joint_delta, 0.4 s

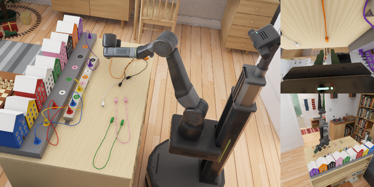R joints 17 40 70 -53 60 -89, 616 -376 937, 7 -75 -66, 100 10 -1, 24. Torso joints 263. Base. Camera 299 1066 1962, 6 -71 -70, -99 -15 7

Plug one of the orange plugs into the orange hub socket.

R509512520473468531500 B500500500
